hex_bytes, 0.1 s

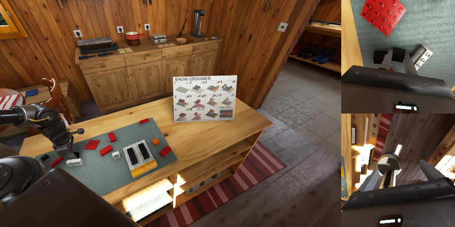R 462 309 135, 0 100 0, 88 0 -47, 110. L -511 661 407, 0 100 0, 39 -1 -92, 30. Base. Head 28 42. Camera 690, 0 67 74, 100 0 0

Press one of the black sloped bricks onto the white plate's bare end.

80080080080080080000084E8117848007FF791D27800800800800800
